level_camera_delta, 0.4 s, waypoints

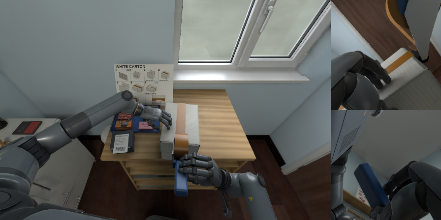R 53 443 147, -99 0 12, 1 -100 8, 14, tips 26 29 123, 25 64 125, 6 54 121, -14 58 119. L -14 574 403, 42 91 -5, -90 42 11, 45, tips 17 -16 124, 26 -78 125, 6 -78 125, -15 -78 121. Base. Camera 770, 0 74 67, 100 0 0

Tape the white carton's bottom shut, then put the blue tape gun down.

R501494503509500499486t483533485i499482494m500496499r500500500 L499508501499500502497t500499500i500500500m500506500r500500500 B500500500
